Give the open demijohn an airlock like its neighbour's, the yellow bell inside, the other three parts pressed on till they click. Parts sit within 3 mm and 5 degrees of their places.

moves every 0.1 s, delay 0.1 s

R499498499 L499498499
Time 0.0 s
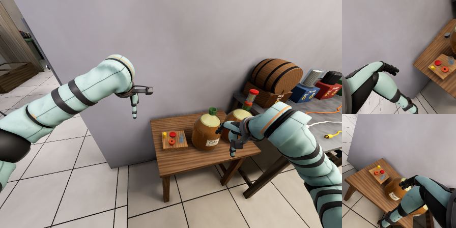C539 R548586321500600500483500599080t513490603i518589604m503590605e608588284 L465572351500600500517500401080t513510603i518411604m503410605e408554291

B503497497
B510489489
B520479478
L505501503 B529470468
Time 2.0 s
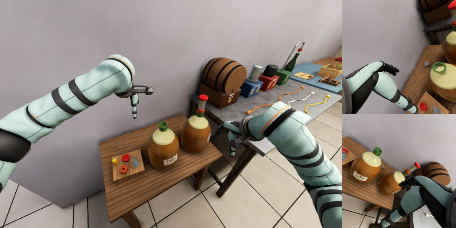C539 R548586321500600499483501599080t513490603i518589604m503590605e607588284 L465573351500600500517500401080t513510603i518411604m503410605e408554290

hold
L495508495500501500500t500499500i500501500m500502500
L492520492500502500500t500493501i500507501m500507500
L488530489500503500500t500489501i500512501m500512500
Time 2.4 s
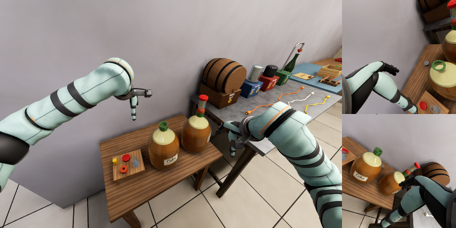C539 R548586321500600500483500599080t513490603i518589604m503590605e608588284 L463575350500600500516500401080t513510603i518412605m503411605e407556290

L485537487500505500500t500485501i500514501m500512500
L483541486500506500500i500510500m500511500
L483543487500507500500t500485500i500509500m500504500
L483545488500508500500t500499500i500500499
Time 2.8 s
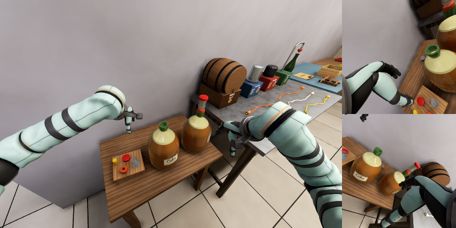C539 R548586321500600500483500599080t513490603i518589604m503590605e608588284 L457592345500600500508500400057t513495605i518427606m503425605e399567284

L483545489500508500500t500492500i500505500m500503500
L482544490500508499500t500503500i500499500m500502500
L481544491500508500500
L481545491500507500500
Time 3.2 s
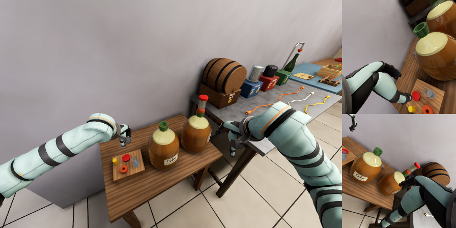C539 R548586321500600500483500599080t513490603i518589604m503590605e608588284 L450613340500600500495500400049t513490605i518430605m504427605e391581272

L481544491500506500500
L481543492500506500500
L481543493500505500500
L483539493
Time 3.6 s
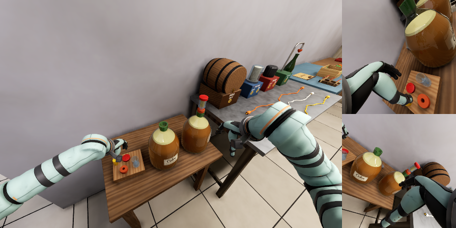C539 R548586321500600500483500599080t513490603i518589604m503590605e608588284 L441633337500600500486500401052t513493605i518428605m504427605e387589261

L487534494
L492527496
L496519497
L499509498
